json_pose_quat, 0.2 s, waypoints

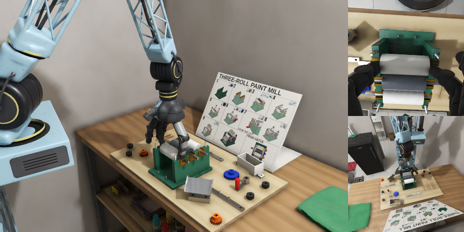R 518 0 138, -1 -1 -100, -20 98 0, 86, tips 0 -58 176, 30 95 176, 0 51 178, -30 99 175. Base. Camera 84 -971 720, 39 83 -41, 89 -45 -6
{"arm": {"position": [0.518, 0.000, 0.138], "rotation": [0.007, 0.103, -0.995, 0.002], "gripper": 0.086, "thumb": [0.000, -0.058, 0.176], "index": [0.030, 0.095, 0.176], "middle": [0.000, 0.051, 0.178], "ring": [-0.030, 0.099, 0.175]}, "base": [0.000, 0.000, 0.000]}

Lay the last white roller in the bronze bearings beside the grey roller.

{"arm": {"position": [0.519, 0.000, 0.137], "rotation": [0.006, 0.103, -0.995, 0.003], "gripper": 0.070, "thumb": [0.000, -0.036, 0.174], "index": [0.030, 0.096, 0.176], "middle": [0.000, 0.019, 0.172]}}
